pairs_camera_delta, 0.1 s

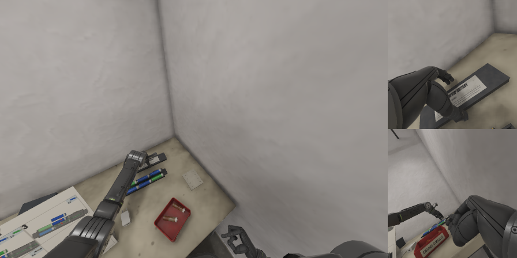R 111 398 483, -98 -4 18, 12 -87 47, 0, tips 17 37 68, 15 37 103, 5 36 63, -8 34 56, -19 33 50. L -281 197 791, 13 68 72, 52 57 -64, 70, tips 13 2 104, 20 -80 105, 5 -81 105, -8 -34 56, -18 -33 50. Base. Camera 703, 0 -75 -67

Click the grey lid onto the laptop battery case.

R: position x=+0 y=+0 z=+0 thumb thumb_x=+0 thumb_y=+1 thumb_z=+0 index index_x=+0 index_y=+1 index_z=+0 middle middle_x=+0 middle_y=+0 middle_z=+0 ring ring_x=+0 ring_y=+0 ring_z=+0 little little_x=+0 little_y=-1 little_z=+1 | L: position x=+0 y=+10 z=+9 rotation rx=+0.1 ry=+0.0 rz=+0.0 thumb thumb_x=+0 thumb_y=+0 thumb_z=+0 index index_x=+0 index_y=+0 index_z=+0 middle middle_x=+0 middle_y=+0 middle_z=+0 little little_x=+0 little_y=+0 little_z=+0 | base forward=+0 left=+0 turn_left=+0.0
